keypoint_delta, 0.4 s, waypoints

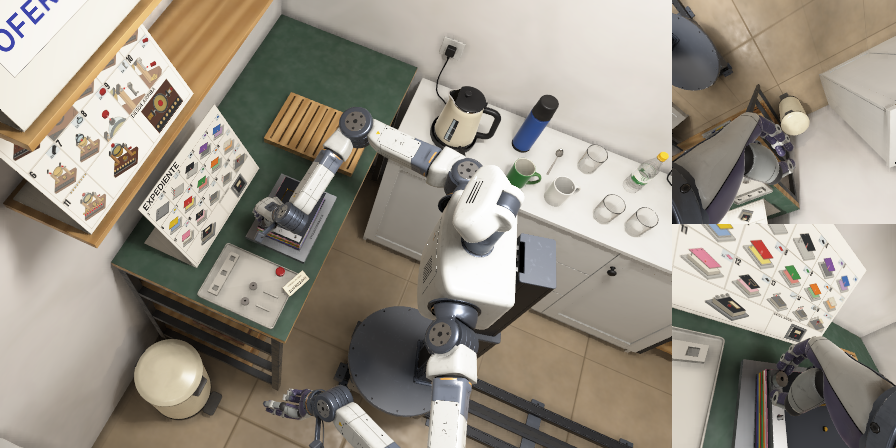R -65 1611 818, 0 100 5, -64 -4 76, 31, tips 16 24 124, 24 70 126, 6 70 126, -10 42 58, -22 41 53. L -22 1543 250, -93 31 19, -30 -95 4, 10, tips 15 -34 124, 24 -59 125, 7 -60 125, -10 -40 66, -21 -39 59. Camera 1703, 9 89 45, 100 -10 0

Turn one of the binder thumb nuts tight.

R505500504515500535469500453t500499500i500501500m500500500r500498506l500499505 L500500500501504500498496500i500500500m500499500r500500500l500500500
